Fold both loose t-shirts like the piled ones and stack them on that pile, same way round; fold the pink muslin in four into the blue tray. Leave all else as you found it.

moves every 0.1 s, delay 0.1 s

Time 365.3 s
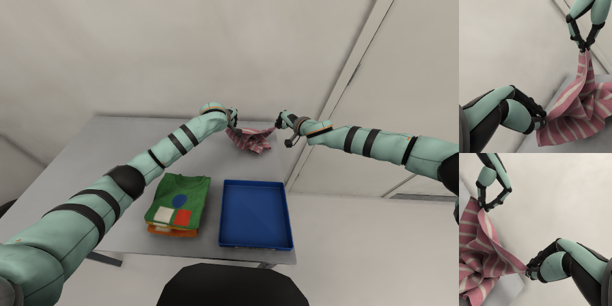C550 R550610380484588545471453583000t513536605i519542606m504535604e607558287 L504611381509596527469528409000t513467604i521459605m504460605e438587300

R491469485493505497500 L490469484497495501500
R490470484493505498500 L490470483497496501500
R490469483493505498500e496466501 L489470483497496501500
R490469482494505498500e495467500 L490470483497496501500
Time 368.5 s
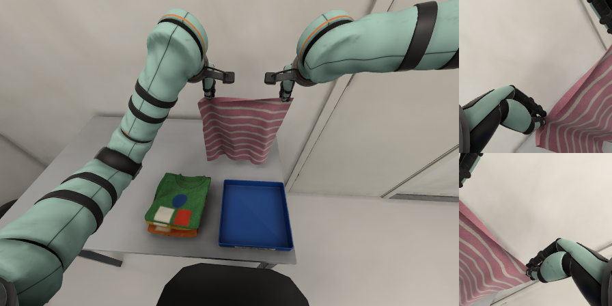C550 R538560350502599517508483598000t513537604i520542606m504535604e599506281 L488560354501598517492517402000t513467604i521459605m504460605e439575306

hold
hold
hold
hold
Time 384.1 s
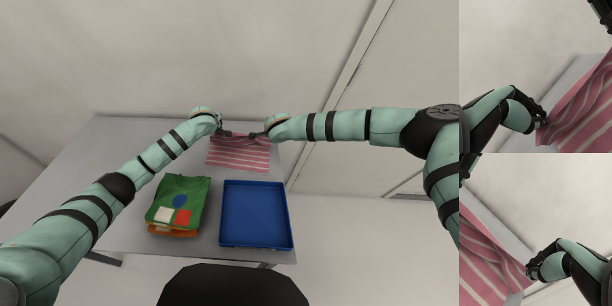C550 R539617372503598520515480597000t513537604i520542606m504535604e588546299 L490617379503598520485520403000t513467604i521460605m504460605e432591296

R497510481492503501500 L497510485492502502500
R496511482491502502500 L497511485492502502500
R497511483491501502500 L497512485491501502500
R497512484490500501500 L497513486490500502500
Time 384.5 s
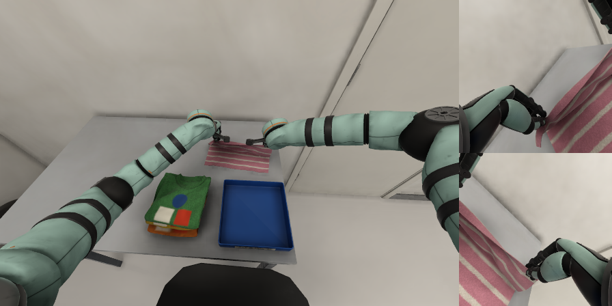C550 R537623364501600508518492598000t513537604i520542606m504535604e588547299 L488623372501600508482508402000t513467604i521460605m504460605e430593295

R498514486490500501500 L498513487490500501500
R499514488491500502500 L498513488491500501500
R498513490492500502500 L498512490492500502500
R498509493494500501500 L499509492493500502500
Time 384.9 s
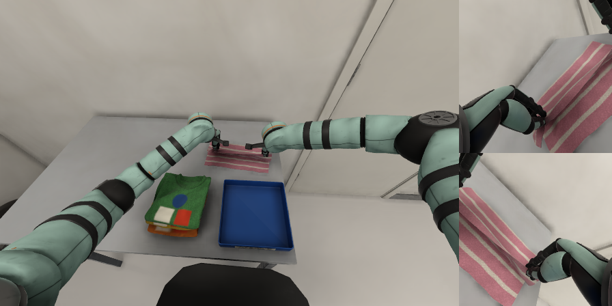C550 R536630357499600494518507598000t513537604i520542606m504535604e587549299 L487629367499600494482494402000t513467604i521459605m504460605e431594294

R499505495495500501500 L499506494495500501500
R500502497
R500500498
hold
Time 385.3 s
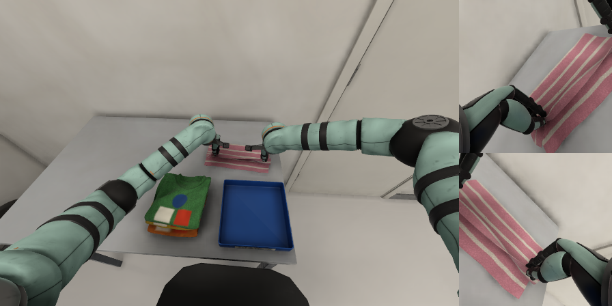C550 R536633355497599486518514597000t513537604i520542606m504535604e587551299 L487633364497599486482486403000t513467604i521459605m504460605e432594294

L500499499
R500499498501500499500 L500499498
R500500495505499499500 L499500494498500500500
R499501491509499499500e503500499 L498501490497499501500
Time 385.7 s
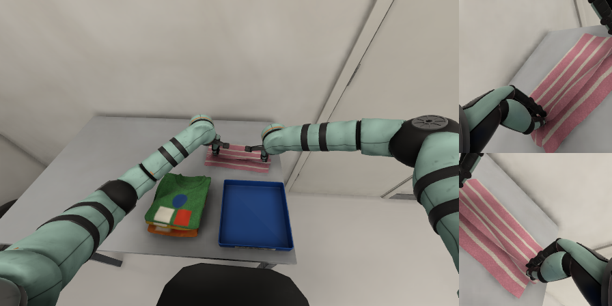C550 R536633355498599488518512598000t513537604i520542606m504535604e587551299 L487633364497599486482486403000t513467604i521459605m504460605e432594294

R498502490510499498500 L498501490497498501500
R498503491510498498500 L498502491496498501500
R499504493510499498500 L498504494496499500500
R499504495510499498500 L499505496496499500500
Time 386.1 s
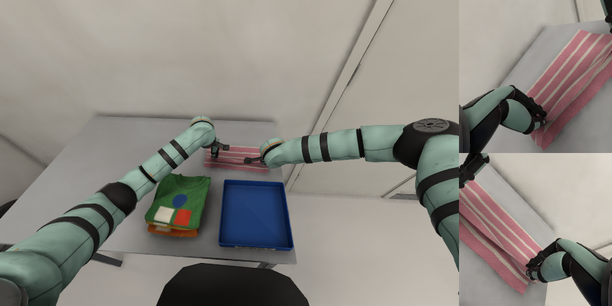C550 R535635352500600503516497599000t513537604i520542606m504535604e588552298 L486635360496598480485480403000t513467604i521459605m504460605e432595293

R499505497510499499500 L500505498496500501500
R500506498511500499500 L500506500497500501500
R500507499511500498500 L501507502497500501500
R500507501509500498500 L501507504497500500500
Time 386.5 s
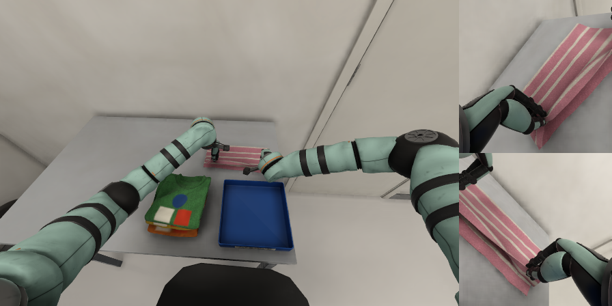C550 R535638351503598519515481597000t513537604i520542605m504535604e589558297 L486638360496597475485474404000t513467604i521459605m504460605e434595293

R501504501506500499500 L500503502
R500501499 L500500500500500500500
L499499499
hold
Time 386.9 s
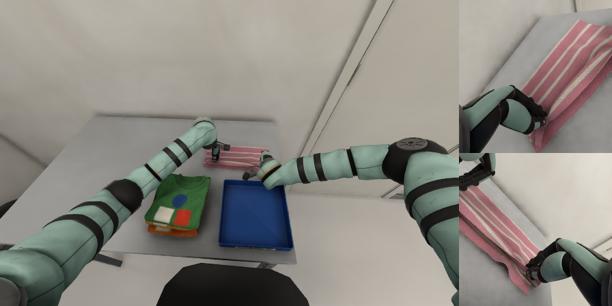C550 R535640352504597526515474595000t513537604i520542605m504535604e588562296 L486640361496596473485472405000t513467604i521459605m504460605e436594294

hold
R500497498 L500497496502499500500
R500496496500499500500 L499496493504499500500
R500496494 L499497492505499499500
R499496494500499500500 L499498491505499499500
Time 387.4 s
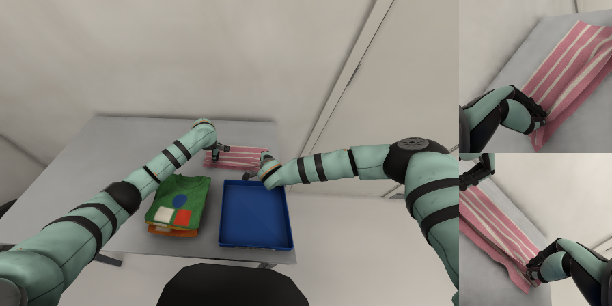C550 R535639351504597526514474596000t513537604i520542605m504535604e589562296 L486639359496597476486475404000t513467604i521459605m504460605e434596293

R500498495 L499498491504499500500
R500499495500499500500 L498499492504499500500
R500500495e499498501 L499499492504500499500
R499500495 L499500492504500499500
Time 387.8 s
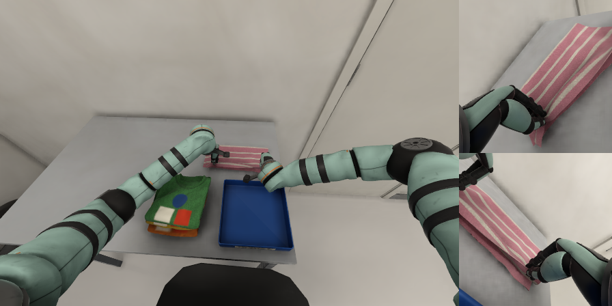C550 R535639349503597526513474596000t513537604i520542605m504535604e590562296 L486639357497598483488482402000t513467604i521459605m504460605e431599289

R499499496
L499499498
L500498499
hold
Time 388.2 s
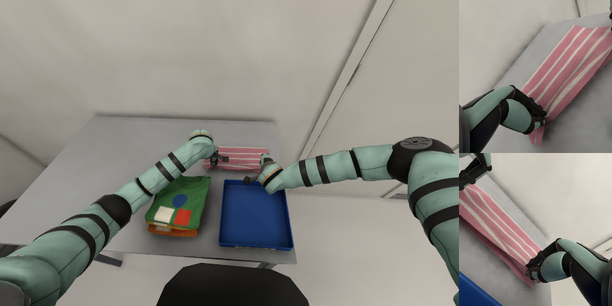C550 R535639348503597525513474596000t513537604i520542605m504535604e590561296 L485640355498599486487486402000t513467604i521459605m504460605e429601287

Li496509496
Rt501506497i498496498m500505500 L500498498t501493498i497504498m500499499
R500499498499500500500t500492500i499508501m499518504 L500498497t500505500i498492501m500488500
R500499497498500500500t500482501i499516501m499524503 L499499497t500514501i499481501m500482500
R500499496497500501500t500480500i499517499m500517501 L499499496t501516501i499482501
R499499496496500501500t500486500i499513498m501512498 L499498495t500511500i498487499m500490500
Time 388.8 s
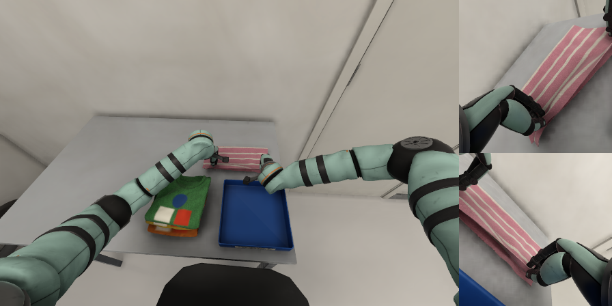C550 R535640348503597524513476596006t512531604i519549606m503550607e590561296 L485640354498599486487486402008t512471604i519452606m504450605e428601287

R499498496495500500500t500495500i499506499m501505499 L499498495i498495499
R499498495495500501500i500502500 L499499494t500501500i499499499
R499498494494500501500 L499499492
R499498493493500501500i500499500 L500498491e496500498
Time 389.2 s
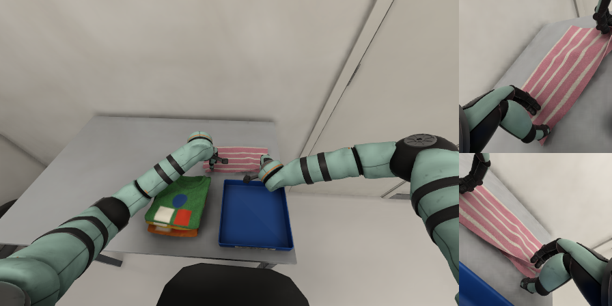C550 R534640346502599517513483598030t513518605i518561605m504560605e590559296 L485640352498599486487486402030t512482604i517440605m503440605e427602286

R499497492493500501500 L500497490
R500496493493500501500 L499497490
R500494494494499501500 L499496491
R501489495495497500500 L500491493501502500500
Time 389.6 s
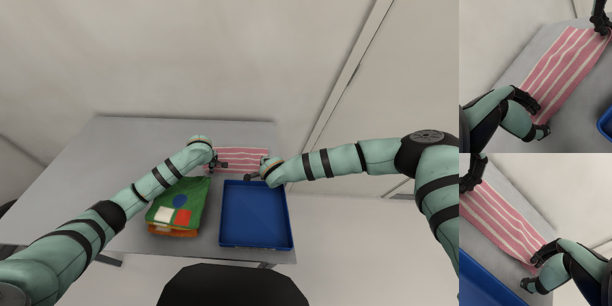C550 R534639343500600506513494599030t513518605i518561605m504561605e591557297 L485639349498599486487486402030t513482604i518440605m503440605e426603284

R501484497496495500500 L501485494502504500500
R503479498498492500500e507479499 L503479495502507500500
R504475499499490500500e510477497 L504475497502509499500
R506474501499489500500 L504473499502510499500
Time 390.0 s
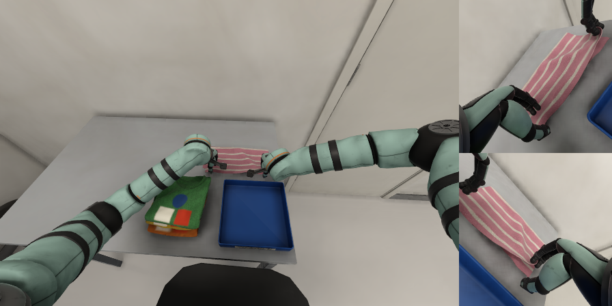C550 R535633341500600501505499600030t513518605i518560605m504561605e594550296 L485634346497599489481488402030t513482605i518440605m503440605e424602284

R509473503499489500500 L505472500502510499500
R512472506499489500500 L506470502502511499500
R512473508500490500500 L505471504502511500500
R507482505500494500500 L503482502501507500500
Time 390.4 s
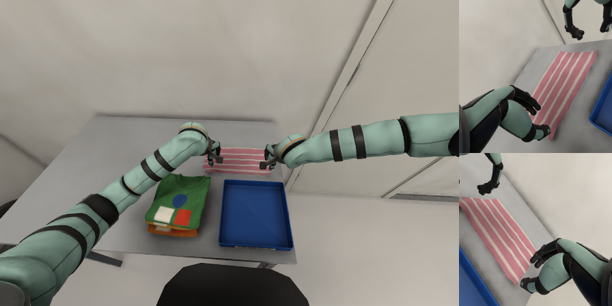C550 R539622343500600500488500599030t513518605i518560605m504561605e600540293 L487622347497600492466492406030t513482605i518440605m503440605e422598288

R502493501500498500500 L501494500
hold
hold
R502499502501497500500t500498500i500502500m500501500 L504498498501503499500t500503500i500497500m500497500
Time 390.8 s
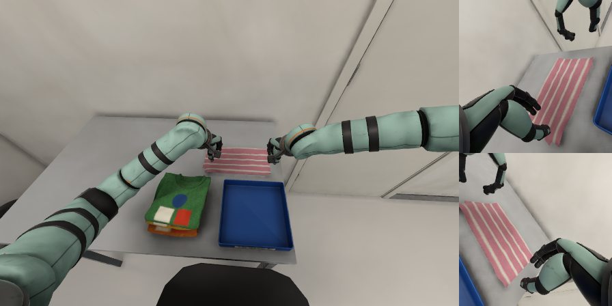C550 R540618345500600500483500598030t513518605i518560605m504561605e602537291 L488618348497600493460493409030t513482604i518440605m503440605e422596290

R505499506502493500500 L509498498502506499500
R507499509502491500500m500501500 L514499499502509499500t500503500i500497500m500497500
R508499512502488501500 L517499499502512499500
R508500513503486501500 L519500498503514499500
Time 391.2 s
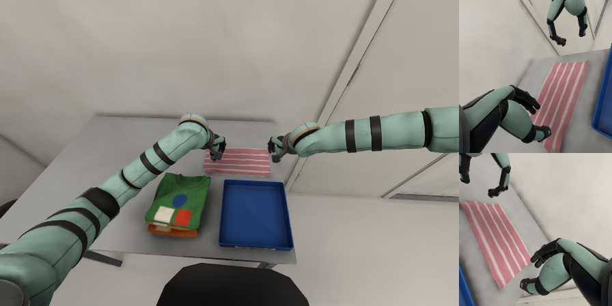C550 R542618348500600502474498597033t512517605i518562605m504562605e604537290 L492618348497600496452495412035t512484604i518437605m503437605e423596290

R508500513504485500500e498497501 L520500498503515499500
R507500513504485500500 L521500498503515499500
R505500513503485501500 L521500498503515499500
R504502512503485501500 L521501499503515499500
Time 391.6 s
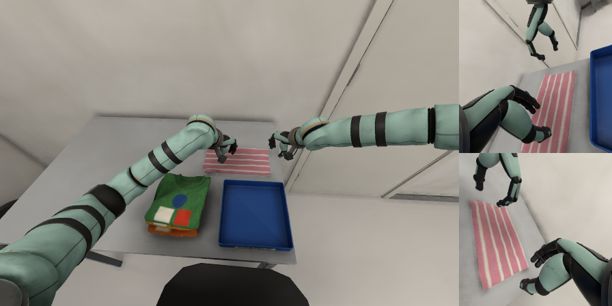C550 R545618354499600507453494588033t512516605i518562605m504562605e604536290 L501618348498600500434499425036t512485604i518436605m503436605e427595292

R502502511504485501500 L522501499502515499500
R502502511504486501500 L521502499502515499500
R502500512505486500500e459480516 L521502499502515499500
R500499511505485500500e468493512 L521502498502515500500
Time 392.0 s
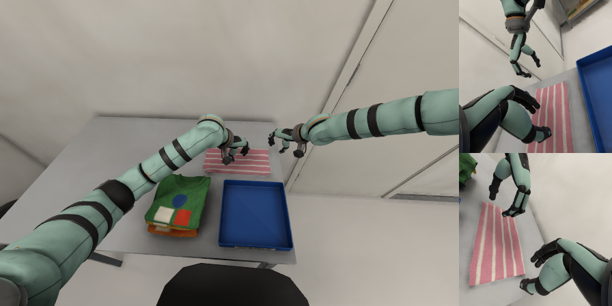C550 R547620360495599511434489575033t512516605i518562605m504562605e594529294 L511620348499600504418502443036t512485604i518436605m503436605e432594294

R498502509504485501500e480508510 L521503498502515500500
R498505509504485501500e488517508 L522504499502515500500
R497507508504485501500e493523507 L523506499502515501500
R495508508504485501500e495526505 L523507500503515501500
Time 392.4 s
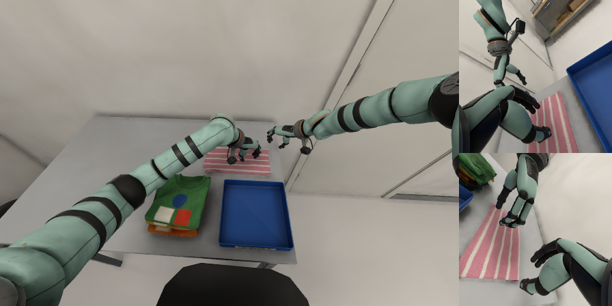C550 R547622365491598516419483556033t512516605i518562605m504562605e585530298 L521622347500600507407503463036t512485604i518436605m503436605e440592297

R495510507504485501500e494530505 L523509500503514501500
R494511506504485501500e491532505 L522511499502514501500
R493513504503486500500e490534504 L521512499501514501500
R493516502502488500500e489536502 L518515499501512501500
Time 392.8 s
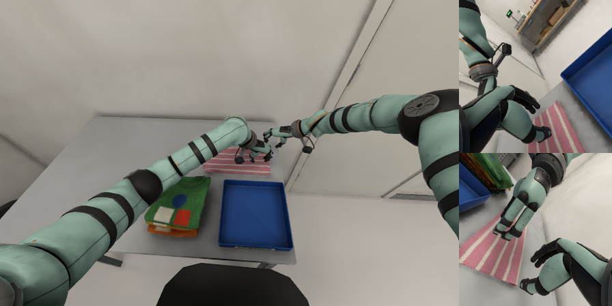C550 R544627369485597519408479535033t512516605i518562605m504562605e582541300 L531627348500599510401502485036t512485604i518436605m503436605e450589298

R493518501501490500500e487538500 L516517499501509501500
R494516499501493500500 L512516499501507501500
R496512498501496500500 L508511498500505500500
R497505498 L503505498
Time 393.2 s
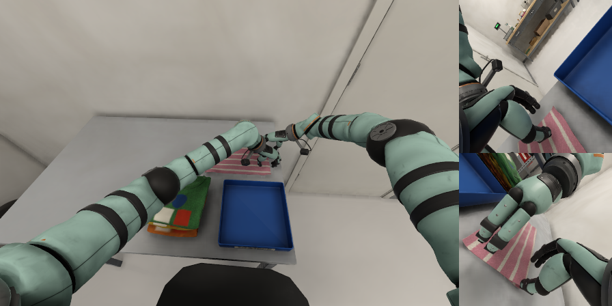C550 R542635370482597517404479519033t512516605i518562605m504562605e578555300 L539635348500599511400500501036t512485604i518436605m503436605e461587298

R498500498
R498498498500500500500 L499498499501500500500
R499498498
hold
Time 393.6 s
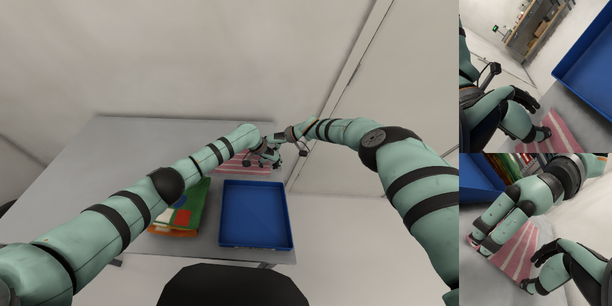C550 R541636370482597517404479518033t512516605i518562605m504562605e576558300 L540636348500599511400500503036t512485604i518436605m503436605e463586297

hold
hold
hold
R499497497 L498498498
hold
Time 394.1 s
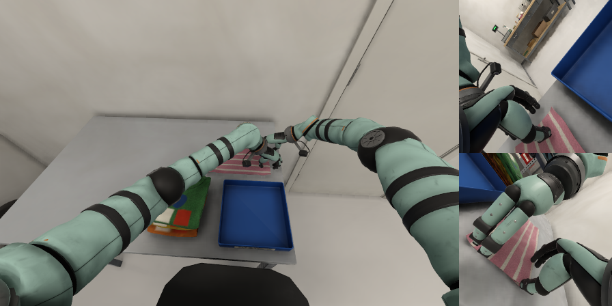C550 R541636370482597517404479518033t512516605i518562605m504562605e576558300 L540636348500599511400500503036t512485604i518436605m503436605e463586297

hold
L499498499
hold
R499499498t500502500m500499500 L499499499t500497500i500501500m500501500
R499501498t501506499i500498500m500498499 L499501499t501492499i500504500m500502500
R499503497t500502500i500499500m500498500 L499503499499500500500t500497500i500501500m500501500
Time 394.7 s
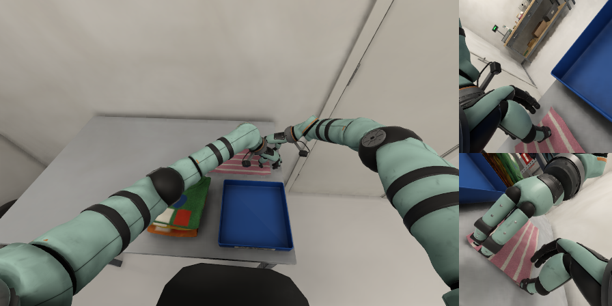C550 R541637370482597517404479518032t513517605i518562605m504561605e577558300 L540637348500599511400500503034t512484604i518437605m503437605e463587297

R499505497t500503500m500499500 L499506499t500501500i500501500m500501500
R500507497499500500500t500507499i500496500m500498500e496518497 L500507499
R500507497t500501500i500500501m500499500e496520496 L500508499499500500500
R500506497t500497500i500499500 L499507499
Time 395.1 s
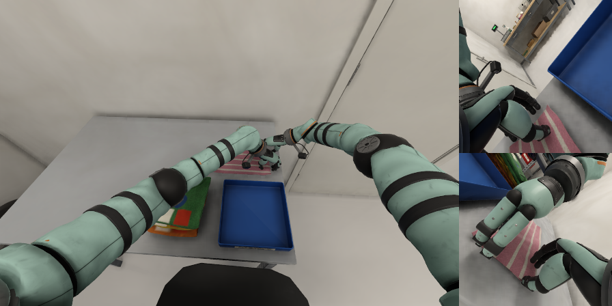C550 R541640369482597516404479518024t513523604i518559605m504559605e576562300 L540640348500600510400500503032t513482604i518438605m503438605e465587297

R499504497500500500500m500501500 L499504499t500501500
R499501497
hold
Rt500496501
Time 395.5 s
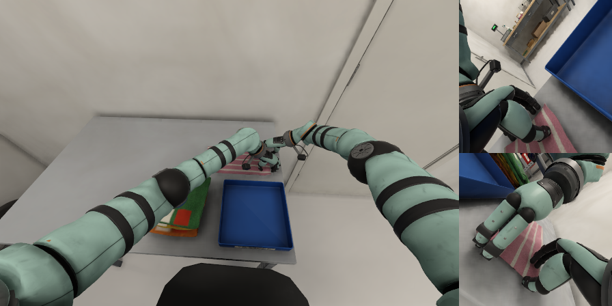C550 R541642370482597516404479518025t512522604i518559605m504560605e575566299 L540642349500600509400500503033t512483604i518438605m503438605e467586297

hold
Rt501495501 L499499499
hold
Rt501494501
R499501497t500502501i500496500m500495500 Lt500496500i500504500m500505500
R498501497500500501500 L498499499
R497501498500500503500t500503500i500496500m500495500 L497499499t500496500i500504500m500505500
Rt501505500i500496500m500495500 L496499499t500496500i500504500m500505500
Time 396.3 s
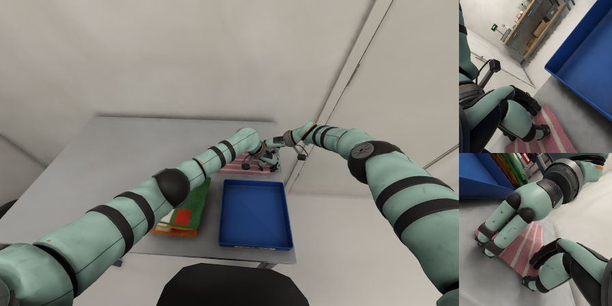C550 R541642370481597516404478518021t512522605i518556605m504556605e575566300 L539642349500600509400500503026t512480604i518442605m504442605e466586297

R496501498501499502500i500496500m500495500 L496499500t501496500i500504500m500505500
R495501498501499503500t501503500i500496500m500495500 L496499500t501496500i500504500m500505500
Rt501503500i500496500m500495500 L497499499t500496500i500504500m500505500
R497500497501500503500t501503500i500496500m500495500 L497499499i500504500m500505500
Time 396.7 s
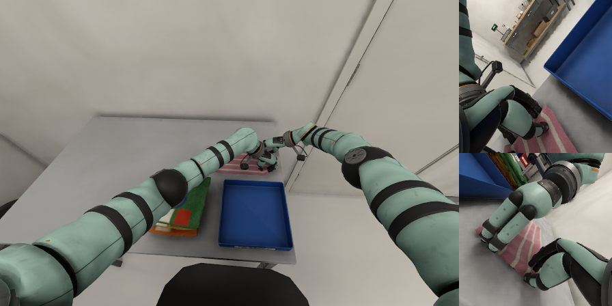C550 R540642370477596516405475517010t512528604i518551605m504550605e573570299 L538642349500600509400500503016t513476604i518446605m504448605e465587297

R496500497i500495500m500495500 L496499499t500496500i500505500m500506500
R496500498500500502500t500503501i500495500m500495500 L496499499t500496500i500505500m500506499
R496499497500500502500i500495500m500494500 Lt500495500i500505500m500506499
Rt500503501i500495500m500494500 L497500499t500495500i500505500m500506499
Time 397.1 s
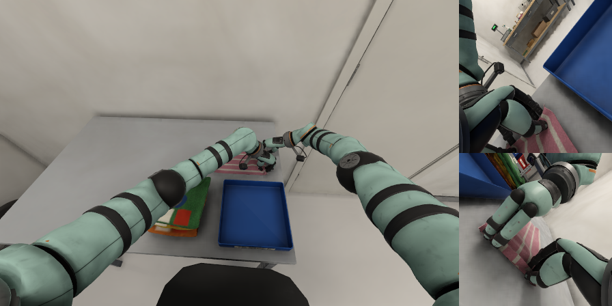C550 R539642370474595517406472517001t512532604i518546605m504545606e571573298 L537642349500600509400500503008t512473605i518451605m503453606e464587297

R498500497t501505500i500495499m500494499 L498500499t500495500i500505500m500505500
Rt501507500i500494499 Lt500494500i500506500m500506500
Rt501506498i500496499 Lt501493499i500506498m500507499
Rt501512496i499492497m500494497 Lt501495499m500504499
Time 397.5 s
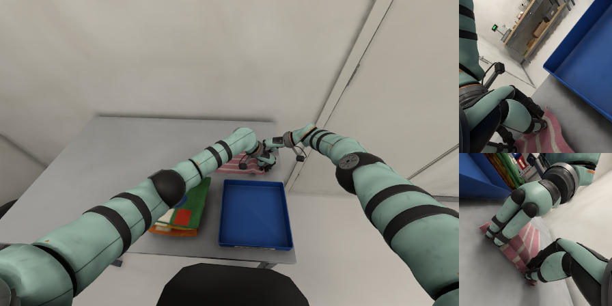C550 R539642371474595517406471517000t512533606i518544606m504542607e571573298 L537642349500600509400500503003t512472606i518456606m503457607e464588297

Rt502517493i498488495m500491496 Lt501488497i500506498m501505497
Rt502518493i498488495 Lt502483495i499507497m501506497
Rt502518493 Lt502479493i499509496m501508496
hold
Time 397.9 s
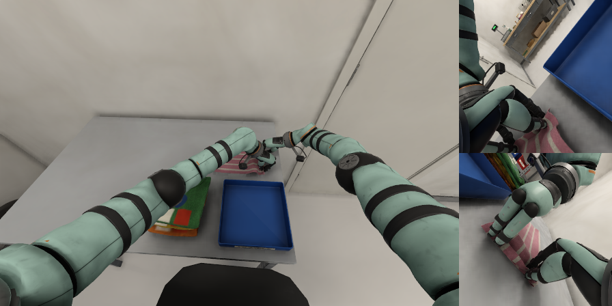C550 R539642371474595517406471517000t512533605i518543606m502540606e571573298 L537642349500600509400500503000t512471606i518459605m503458606e464587297

hold
hold
R498497498 L498497499
R497492498500500498500 L497493499
R496486498500500497500 L496488499
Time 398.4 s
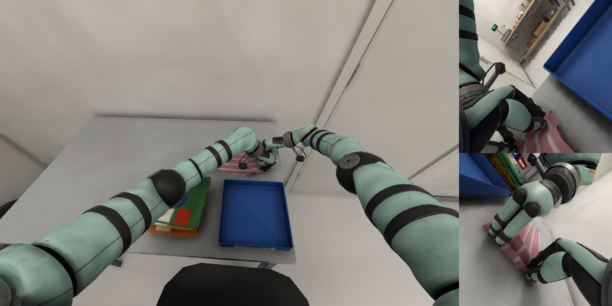C550 R539642370474595517406471517000t512533605i518543606m502540606e571572298 L537641349500600509400500503000t512470606i519459605m504458607e463587297

R495481497500500497500 L495483498
R494478496499500497500 L494480497
R493477497499500497500 L493479497
R492478498499500497500 L492480498
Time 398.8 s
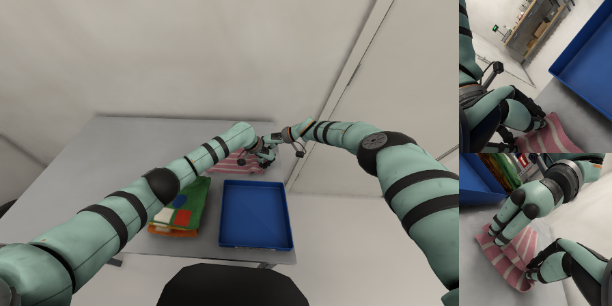C550 R537635370478596517405475517000t512533605i518543606m502540606e577559300 L535635349500600509400500503000t512470606i519460605m504458607e459587298

R491480498499500497500 L492480499
R491482498 L492482498
R492484498500500499500 L492485498
R494487498500500499500 L493488498
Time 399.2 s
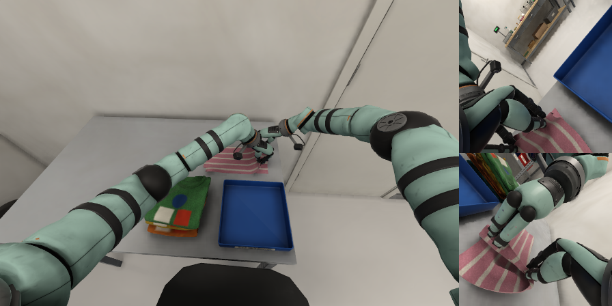C550 R534627369482597516404479518000t512533605i518543606m502539606e578549301 L532627348500600509400500503000t511469605i519460605m504458607e454586299

R495490498499500499500 L495491498
L497495498
hold
Rt502514495i499491496m502495497
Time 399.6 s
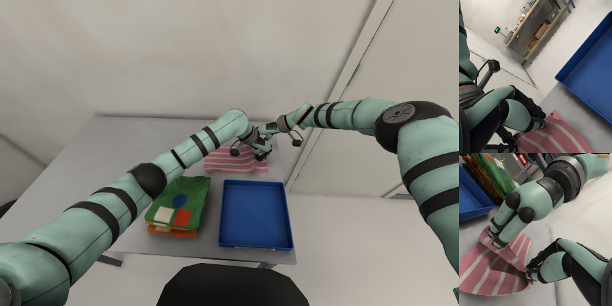C550 R532623369483597515404481518000t512533605i518543606m502539606e578546302 L530624348500600509400500503000t510469605i519461604m504458607e452586300

Rt502515495i499490496
R500499498t502517494i499489496 L501500498
R505507498t502518493i498488495m502494496 L506507499
R510515499t501514495i498491496m501495497 L512515500
R511518499501500501500t501510497i499493498m500496498 L513517500
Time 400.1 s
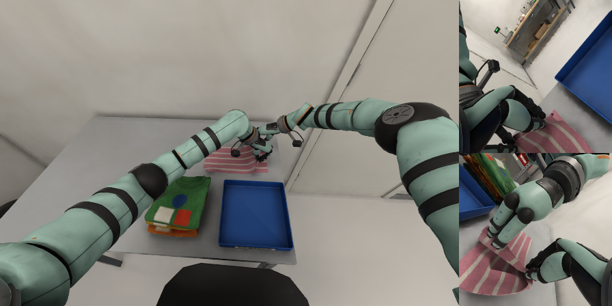C550 R533625369483597515404481518000t513533605i518543606m503540606e578547302 L531625348500600509400500503000t510469605i519461604m504458607e453586300

R510517499 L511516500
R507514499 L507515500
R504512499 L504513500
R502511498500500501500 L501511501
